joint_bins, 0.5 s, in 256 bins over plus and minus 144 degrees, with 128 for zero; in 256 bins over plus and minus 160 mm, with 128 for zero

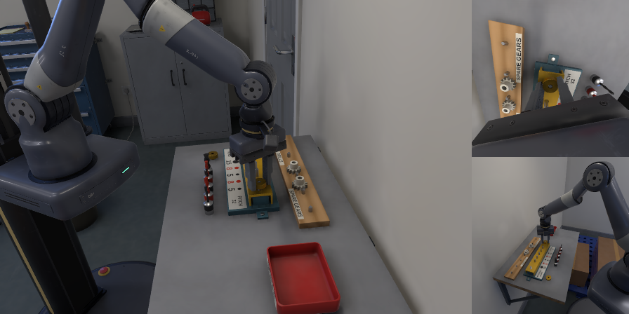R joints -12 47 77 0 56 -135, 556 105 67, 0 0 -100, -55 -84 0, 29. Torso joints 531. Base. Camera 815 -479 502, -41 76 -50, 90 44 -7

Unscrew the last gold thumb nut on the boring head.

128 128 128 128 128 127 91 128 128 128 128
